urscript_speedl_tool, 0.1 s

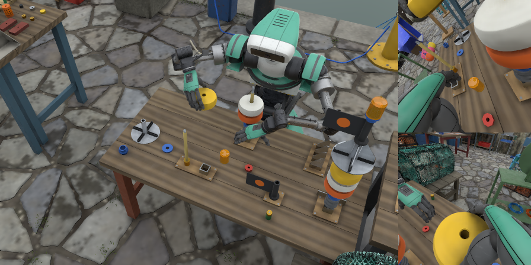R 2 1183 1234, 48 87 -9, -18 0 -98, 96, tips 15 -17 120, 22 112 120, 4 111 123, -12 107 121, -28 104 102. L 222 1338 1099, 1 100 -1, 96 -1 -27, 96, tips 15 25 116, 21 -118 116, 4 -119 118, -12 -119 114, -27 -113 96. Base. Camera 1523, -1 76 65, 100 2 0

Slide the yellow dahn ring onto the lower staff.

speedl(in_tool([0.251, -0.061, -0.030, 0.19, -0.02, -0.41]), a=5) # right
rq_move(0) # right
set_thumb([0.000, 0.000, 0.000]) # right
set_index([0.000, 0.000, 0.000]) # right
set_middle([0.000, 0.000, 0.000]) # right
set_ring([0.000, 0.000, 0.000]) # right
set_little([0.000, 0.000, 0.000]) # right
speedl(in_tool([0.000, 0.000, 0.000, 0.00, 0.00, 0.00]), a=5) # left
rq_move(0) # left
set_thumb([0.000, 0.000, 0.000]) # left
set_index([0.000, 0.000, 0.000]) # left
set_middle([0.000, 0.000, 0.000]) # left
set_ring([0.000, 0.000, 0.000]) # left
set_little([0.000, 0.000, 0.000]) # left
set_base([0.000, 0.000, 0.00])
